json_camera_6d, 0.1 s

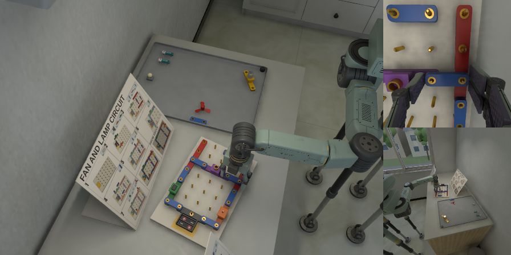R 144 171 1336, -3 58 82, 88 40 -25, 67. Base. Camera 1227, 3 -58 -82
{"arm": {"position": [0.144, 0.171, 1.336], "rotation": [0.469, -0.714, 0.521, 0.883, 0.396, -0.251], "gripper": 0.067}, "base": [0.000, 0.000, 0.000]}

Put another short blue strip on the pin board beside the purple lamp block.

{"arm": {"position": [0.145, 0.169, 1.333], "rotation": [0.469, -0.715, 0.519, 0.883, 0.397, -0.251], "gripper": 0.079}, "base": [0.000, 0.000, 0.000]}
